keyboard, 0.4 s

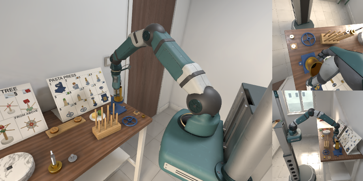R -89 482 945, 8 80 60, -11 60 -79, 75, tips 15 2 125, 24 92 125, 7 92 125. Base. Camera 1528, 4 45 89, 100 -8 0

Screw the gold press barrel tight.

> q7
